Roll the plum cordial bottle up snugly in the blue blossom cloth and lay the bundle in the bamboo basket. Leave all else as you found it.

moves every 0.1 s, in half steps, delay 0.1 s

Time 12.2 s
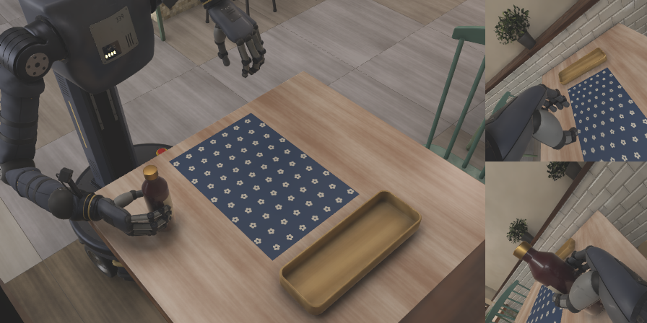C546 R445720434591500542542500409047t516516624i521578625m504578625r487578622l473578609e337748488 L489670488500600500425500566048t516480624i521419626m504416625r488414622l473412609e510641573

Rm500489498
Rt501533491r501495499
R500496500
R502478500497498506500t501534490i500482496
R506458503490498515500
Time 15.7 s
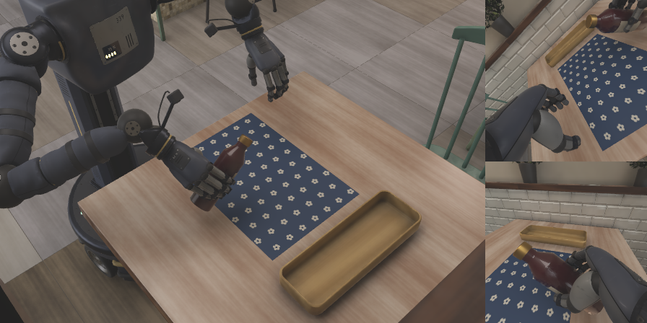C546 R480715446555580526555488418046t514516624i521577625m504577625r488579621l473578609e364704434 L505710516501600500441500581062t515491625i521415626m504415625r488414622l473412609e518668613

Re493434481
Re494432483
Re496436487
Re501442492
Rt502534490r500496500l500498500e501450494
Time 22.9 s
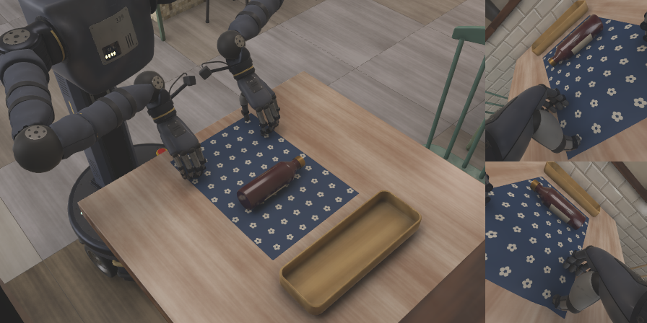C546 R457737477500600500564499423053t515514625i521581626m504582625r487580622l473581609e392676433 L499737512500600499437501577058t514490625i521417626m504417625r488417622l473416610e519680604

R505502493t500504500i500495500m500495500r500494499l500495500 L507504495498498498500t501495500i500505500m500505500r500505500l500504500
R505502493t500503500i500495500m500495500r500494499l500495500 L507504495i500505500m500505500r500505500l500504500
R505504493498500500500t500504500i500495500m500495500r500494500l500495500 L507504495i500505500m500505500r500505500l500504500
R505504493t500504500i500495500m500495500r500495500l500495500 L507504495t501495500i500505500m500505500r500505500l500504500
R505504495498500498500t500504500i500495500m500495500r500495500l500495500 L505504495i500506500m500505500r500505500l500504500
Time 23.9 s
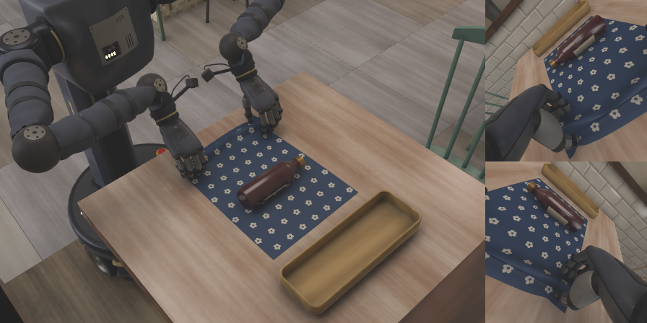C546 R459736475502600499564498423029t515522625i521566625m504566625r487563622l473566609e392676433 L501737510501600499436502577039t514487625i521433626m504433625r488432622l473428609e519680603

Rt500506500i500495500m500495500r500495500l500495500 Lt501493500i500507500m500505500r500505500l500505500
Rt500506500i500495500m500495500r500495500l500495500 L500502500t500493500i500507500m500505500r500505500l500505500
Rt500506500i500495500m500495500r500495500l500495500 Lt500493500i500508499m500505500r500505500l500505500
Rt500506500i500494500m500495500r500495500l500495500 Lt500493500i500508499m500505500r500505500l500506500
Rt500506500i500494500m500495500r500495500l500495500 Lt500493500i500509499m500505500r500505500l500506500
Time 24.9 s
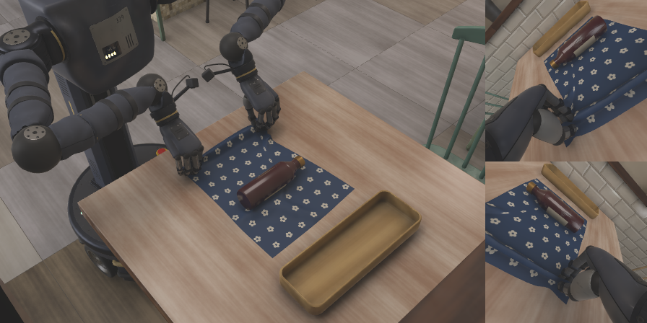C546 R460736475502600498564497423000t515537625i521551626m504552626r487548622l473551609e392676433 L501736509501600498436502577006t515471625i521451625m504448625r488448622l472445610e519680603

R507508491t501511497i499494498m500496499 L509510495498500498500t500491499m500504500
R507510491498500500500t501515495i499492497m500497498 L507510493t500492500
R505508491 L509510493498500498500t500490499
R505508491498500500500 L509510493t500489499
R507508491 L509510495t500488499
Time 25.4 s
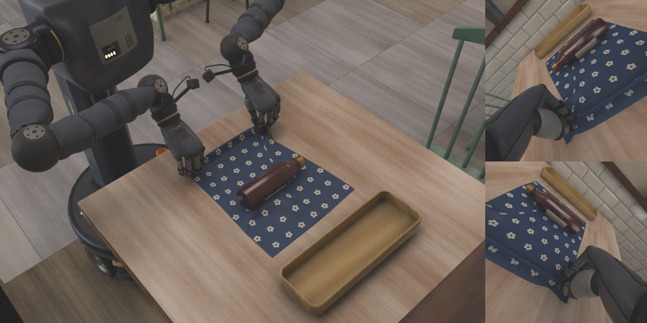C546 R461736473503600496564495424000t515537626i522550626m504548625r487547622l473549609e391676433 L502736508503600497437505577000t515466626i521453625m504453626r488453622l472451610e519681602

R507508491498500500500 L509510495498498500500t500488498
R507508491 L509510493t501489497i499504499m500502499
R505508491 L509510493t501483495i499507497m500503498
R505508491 L507510493t501482494
L507510495
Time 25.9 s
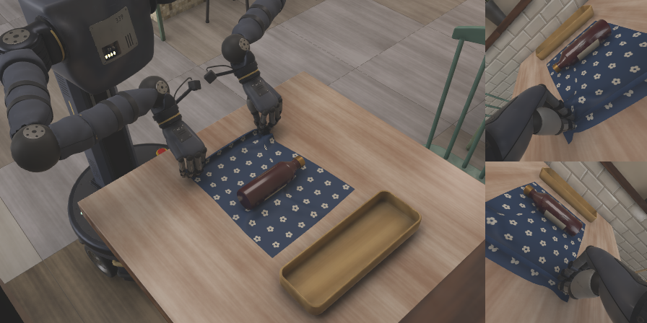C546 R462736472504600495564494424000t515537626i522550626m504548625r487547622l473549609e391676433 L504736507503600495436506577000t514464627i521452625m504453626r488453622l472451610e519681602

Lt502481495
R503508494
R503504494 L504506499
R503494496 L504496499
R503480494 L506482497
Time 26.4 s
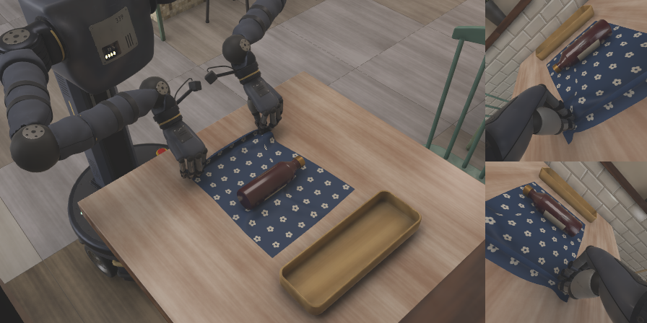C546 R462736471504600495564494424000t515537626i522550626m504548625r487547622l473549609e391676433 L504736506503600495436506577000t514464627i521452625m504453625r488453622l472451610e519681602

R507464491 L507466493
R508458489 L507460491
R508464489 L510464487
R508476489 L510474489
R505488493 L505488495
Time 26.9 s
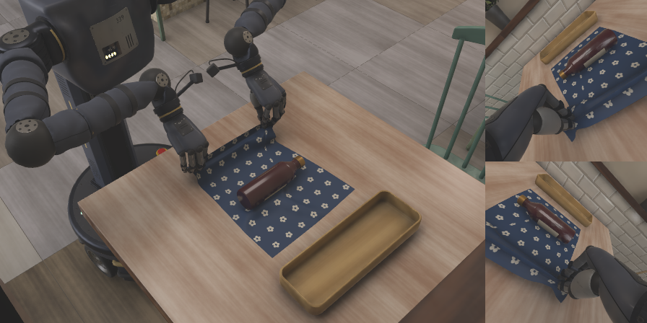C546 R464728469504600495564494424000t515537626i522550626m504548625r487547622l473549609e390671433 L506728504503600495436506577000t514464627i521452625m504453625r488453622l472451610e520678601

hold
hold
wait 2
L500500500
R500502500
R500504500
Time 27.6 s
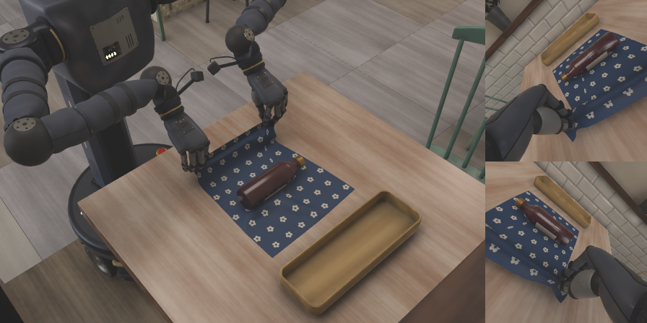C546 R465727468504600495564494424000t515537626i522550626m504548625r487547622l473549609e390670433 L507727503503600495436506577000t514464627i521452625m504453625r488453622l472451610e520677600

hold
hold
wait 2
R512488488 L510490485e501490490
R526476471 L524478471e501482478
R539466455 L537466455
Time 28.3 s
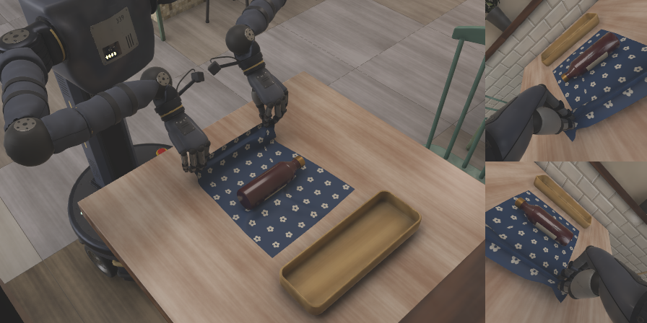C546 R466726467504600495564494424000t515537626i522550626m504548625r487547622l473549609e390670433 L508726502503600495436506576000t514464627i521452625m504453625r488453622l472451610e520676599

R546460444498500498500 L544458444500500498500
R553460439 L549458436498500498500
R555466435498500498500 L552466432496500497500
R556478433497500495500 L556480433495500495500e495488451
R556492433495500495500 L556492433495500495500
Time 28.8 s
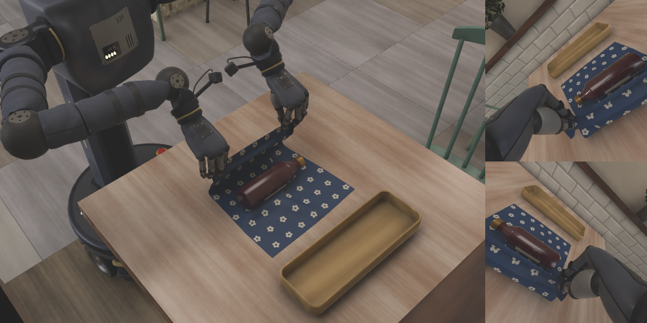C546 R479716452505600494564493424000t515537626i522550626m504548625r487547622l473549609e390666433 L520716487504600495436507577000t514464627i521452625m504453625r488453622l472451610e519672588

R553510439495500495500 L551510436495500495500
R548526444495500495500 L546528444495500495500
R539542455495500495500 L539544455
R529554466 L529552466496500497500
R517556478 L517556480496500497500
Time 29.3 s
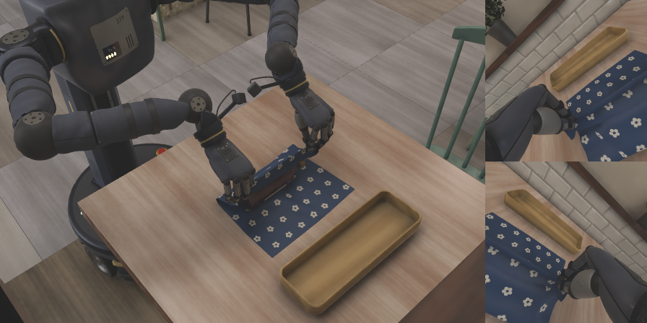C546 R493720436508599490564488424000t515537626i522550626m504548625r487547622l473549609e395669435 L533720470507599491436511576000t514464627i521452625m504453625r488453622l472451610e517675575

R507554491 L509554491
R502548498 L505548497e497520494
R500538500 L500540500e498514500
R500522500 L500522502
L500508500
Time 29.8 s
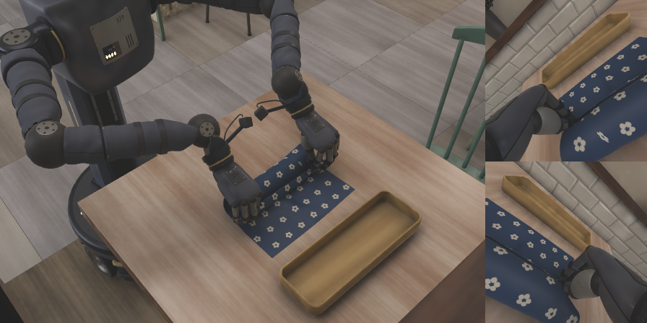C546 R495734433509599490564487424000t515537626i522550626m504548625r487547622l473549609e397676435 L536734467508599490437513576000t514464627i521452625m504453625r488453622l472451610e516681572

L500500500
hold
hold
hold
R500500498t501513496i499493498r500501500l499501500 L502498498t501483495i499505498
R503500496t501505498i499500500m500506501r500508501l499506501 L503498496t501491497i500495501m500495500r499493501l499495500
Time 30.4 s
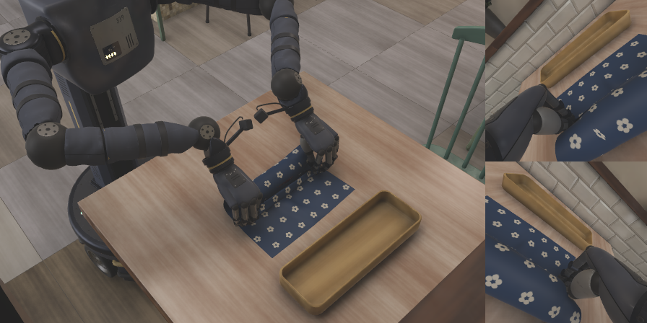C546 R495735433509599490564486424000t515537626i522550626m504548625r487547622l473549609e397676436 L536735467508599490437513576000t514464627i521452625m504453625r488453622l472451610e516682572

R505500495t501494499i499512501m500514501r498520502l498515501 L503500496t501504498i500486501m500484500r500487500l499483501
R505500497t501487499i500519501m500518501r499519500l500522500 L503500496t501513498i500482500m500480500r499477501l499481501
R505500497t500485500i500517500m501512500r501512499l501516499 L503500494i500482499m500485500r500485499l501483499
R503496496t500490500i500512499m500510500r502507499l501508499 L503496494m500491500r500490499
R503478496i500504499l501503499 L503482496i500495500m500496500
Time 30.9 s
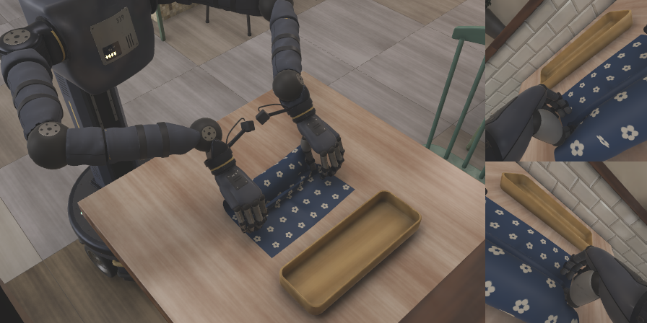C546 R496735431509599490564487424026t515526625i521567626m504565626r487567622l472570609e398676436 L537735466508599490436513576026t515474625i521433625m504434625r487432622l472431610e516682571

R503456496t500499500r500503500 L505462497t500501500
R502430502498502498500l500501500 L506436499
R496414514494502497500 L507418505500498500500
R476436545491502493500 L512422532500494498500e510458528
R457470577487504490500 L514438562498492498500e516466559
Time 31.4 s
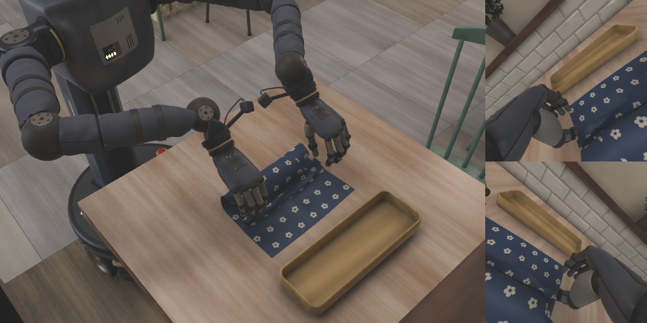C546 R496719433511599487563483424031t515524625i521570626m504570626r487570622l473572609e398670436 L539720467509599490436514575030t515476625i521431625m504431625r487430621l472428609e516676571

R449492594485504490500 L515454583498490498500e517478579
R448500598483504490500 L516466591498488500500e513482581
R446504597484506488500 L516472591498488500500
R446504597486506488500e538488519 L514476587500488500500
R448502596485504490500e552458531 L511478568500490498500
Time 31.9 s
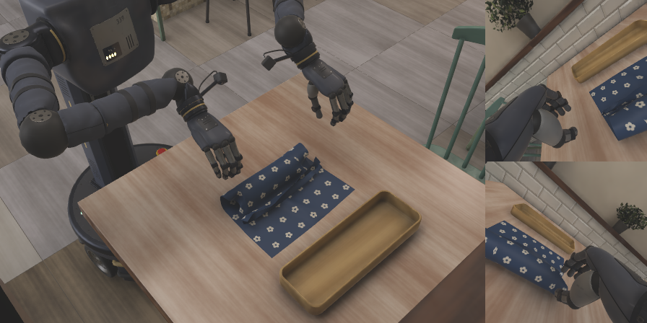C546 R481717460522593471555464425031t515524625i521570626m504570626r487570622l473572609e399667437 L543708492512599489428516567030t515476625i521431625m504431625r487430621l472428609e520669595

R451504592485504490500e566444546 L508486547500494500500
R460504573489504492500e562450549 L505494523500498500500
R471502550493504495500e547466539
R484504526e527484524
L498500500
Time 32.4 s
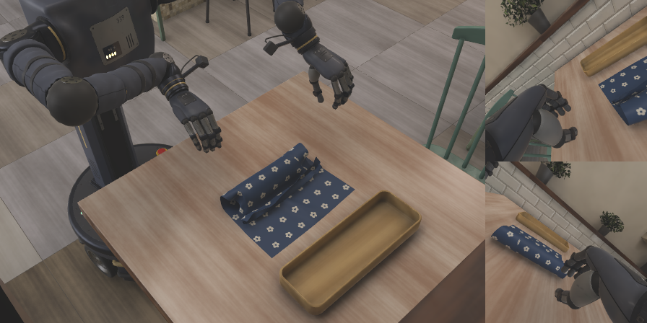C546 R472717476528588462551453428031t515524625i521570626m504570626r487570622l473572609e411657446 L545706498513599489426517565030t515476625i521431625m504431625r487430621l472428609e519669601

hold
hold
hold
Rt515507500i500510501m500505501r500501500
Rt540525492i502535497m500526504r499512502l499504500
Rt550545477i504561482m500557496r498535500l494518497
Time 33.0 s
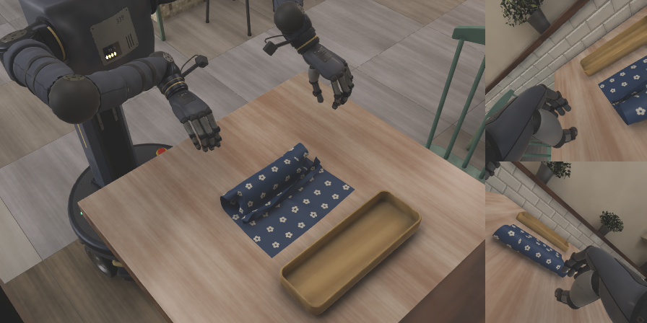C546 R472717477527588462551453427032t518525625i521572626m504571626r487570622l473572609e413656447 L544706498513599489426517565030t515476625i521431625m504431625r487430621l472428609e519669601

Rt536558461i505558474m501570480r496560486l490535489
Rt503560455i503538476r496558476l490542480
Ri502515486r498534481l493532480
Rt487518486i501506493m500510491l497517486
Rt492504499m500507493r500507493l499506493
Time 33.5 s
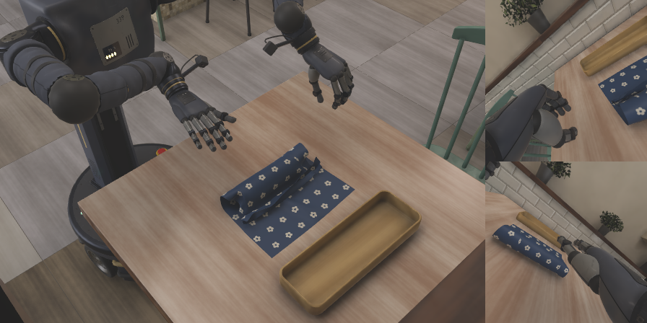C546 R472717477527588462551453427029t564599576i526641600m504646609r483638604l461616592e413656447 L544706498513599489426517565030t515476625i521431625m504431625r487430621l472428609e519669601

Rt497501500i500502498 B501500501
Rt498500501 B510500506
Rt499501500 B524500514
B538501522
B543501527
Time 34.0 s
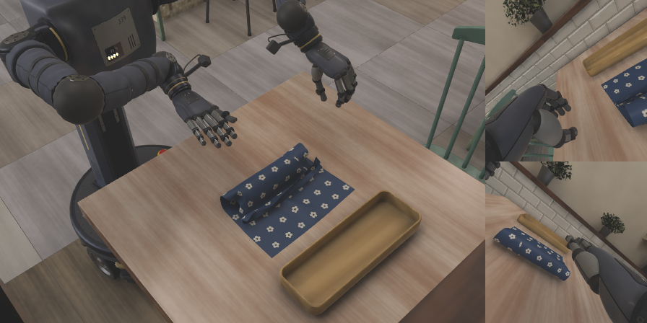C546 R476716476528588462552453429030t555604575i527644597m504653602r483645598l460622585e418656444 L548705498514598489425518564030t515476625i521431625m504431625r487430621l472428609e522669600

L506504499 B540501524
R497498504t501500500 B528501516
hold
R492496503
Rt497501500
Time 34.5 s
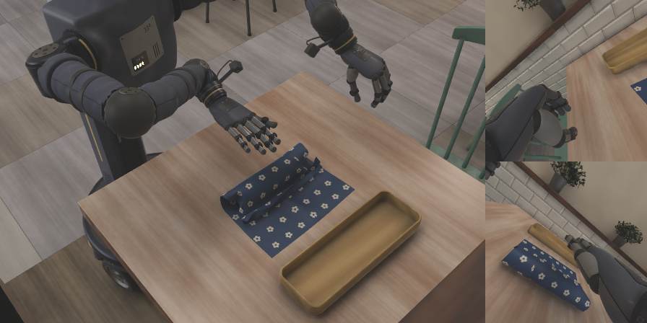C546 R497718471530589465557454432030t557604574i527644597m504653602r483645597l460622585e440656436 L568707499513599490420516558030t515476625i521431625m504431625r487430621l472428609e533669599

L498498500
hold
Rt501499500
Rt502499500
R498498500
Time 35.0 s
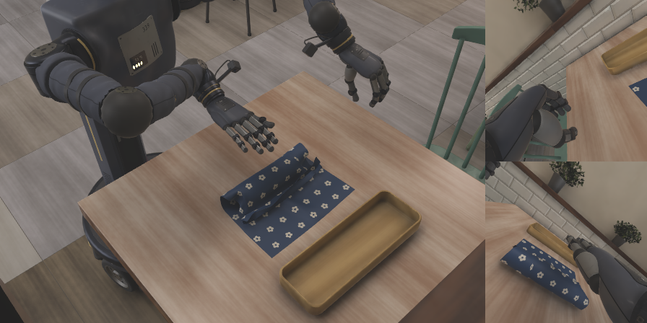C546 R496717471530588464557453432029t554604574i527644597m504653602r483645597l460622585e440656436 L567707499514599490421517558030t515476625i521431625m504431625r487430621l472428609e532669599

hold
hold
R500522500e509498509
R500546502e520502519
R502572502e526528518
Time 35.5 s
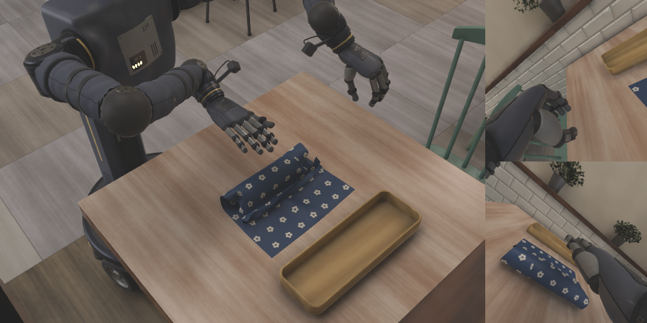C546 R495721471530588464557453432030t556604574i527644597m504653602r483645597l460622585e441656438 L566706499514599490421517558030t515476625i521431625m504431625r487430621l472428609e532669599

R502590500500502500500
R500582500
R500560498
R510536487
R522518473
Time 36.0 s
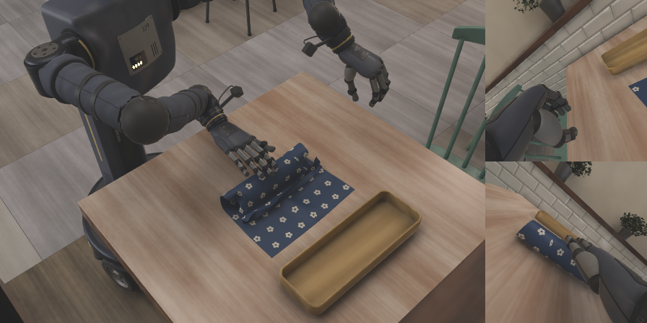C546 R496739471530588464556453432030t556604574i527644597m504653602r483645597l460622585e446667441 L566706499514599490421517558030t515476625i521431625m504431625r487430621l472428609e532669599

R534506458
R541500451
R542498447
R542500447
R542502447
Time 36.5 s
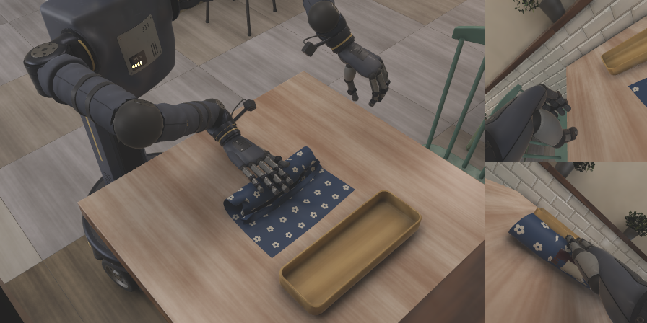C546 R505741460530588464556453432030t556604574i527644597m504653602r483645597l460622585e443665437 L566706499514599490421517558030t515476625i521431625m504431625r487430621l472428609e532669599

R542502447t499500501
R542502447
R542502447t499500501e489514488
R542504447e489516488
R542506447t500500501e497514495
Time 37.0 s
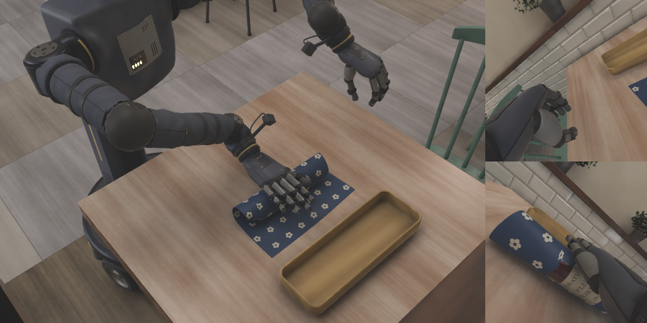C546 R517741446530588464556453432029t555604574i527644597m504653602r483645597l460622585e440665434 L566706499514599490421517558030t515476625i521431625m504431625r487430621l472428609e532668599

R542506447
R542506447t501500501
R541506449t498501500
R541504449
R541504449t502500500
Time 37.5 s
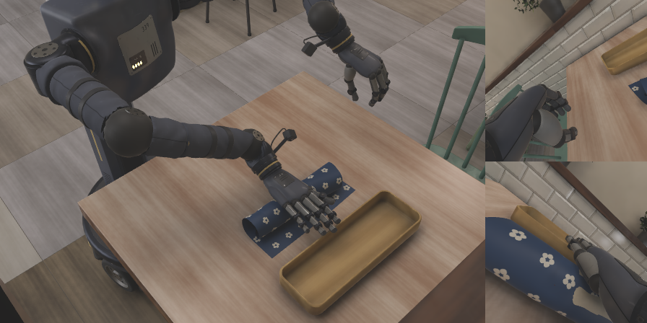C546 R529741431530589464556454431030t555604575i527644597m504653602r483645597l460622585e439667434 L566706499514599490421517558030t515476625i521431625m504431625r487430621l472428609e532669599

R541504451
R536502459t499500500
R531500466t501500500
R524498473t493503500
R517500480t499501500
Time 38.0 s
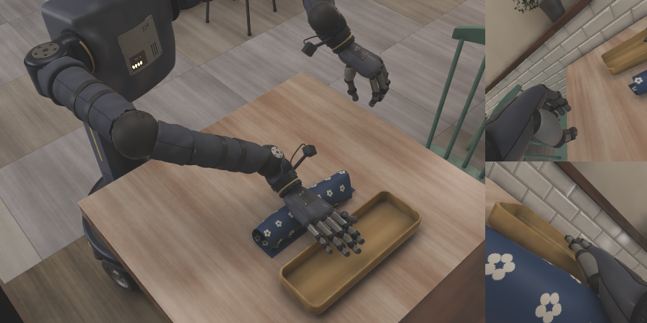C546 R540742418529589464556454432030t557603575i527644597m504653602r483645597l460622585e442672436 L566706499514599490421517558030t515476625i521431625m504431625r487430621l472428609e532669599

R510500489t498501500
R503496496t499500500
R500480500t498501500
R498462500500500500500t500500499
R491440509505500505500t502499500
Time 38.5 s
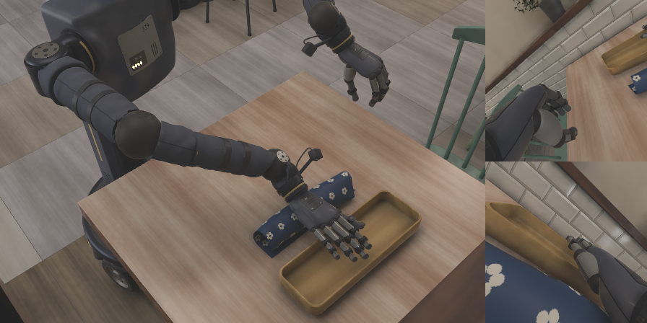C546 R541739416530588464556453432029t553605575i527644597m504653602r483645597l460622585e442670436 L566706499514599490421517558030t515476625i521431625m504431625r487430621l472428609e532669599

R479428517513500510500
R466436524520500517500
R459450531523500521500t501500500
R457458534525500522500
R457462534525500522500
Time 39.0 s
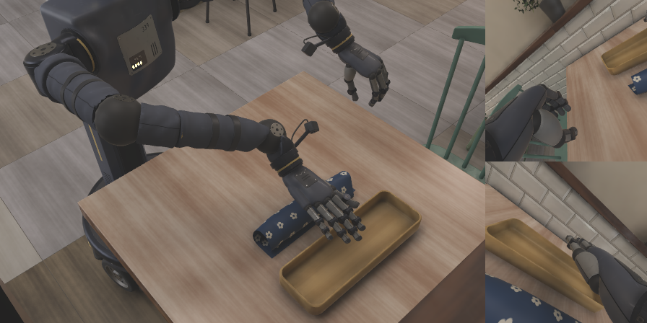C546 R534724421520595476560469427030t555604575i527644597m504653602r483645597l460622585e436658433 L566706499514599490421517558030t515476625i521431625m504431625r487430621l472428609e532669599

R464468529524500519500
R473476522518500515500t501500500
R484486512
R494496503504500503500
R500500500
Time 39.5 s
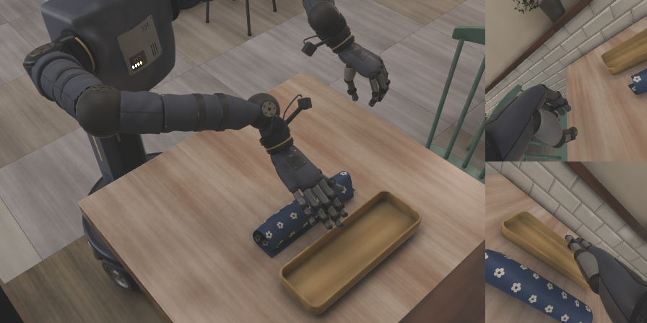C546 R525717429506600493563491423030t557603574i527644597m504653602r483645597l460622585e431651431 L566706499514599490421517558030t515476625i521431625m504431625r487430621l472428609e532669599

Rt498501500
Rt497501500
Rt507494504i500495505m500498502r500498502
Rt521471518i499487513m501487511r500479516l501492508
Rt516441537i498472523m502475518r504427519l505462520
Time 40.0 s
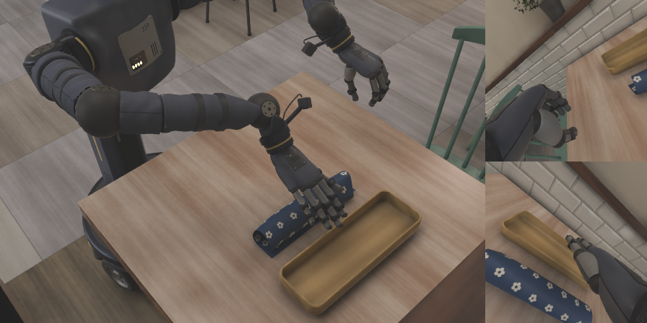C546 R525717429506600494563492423030t556603575i527643598m504653602r483645598l460622585e431651431 L566706499514599490421517558030t515476625i521431625m504431625r487430621l472428609e532669599

Rt485416545i497470521m502462519r507402484l515426503
Rt446412533i498479513m501466512r507422455l517427471
Rt444439515i499487506r504466454l506455458
Rt467469501l505487471
Rt490486497r500499493l504500491
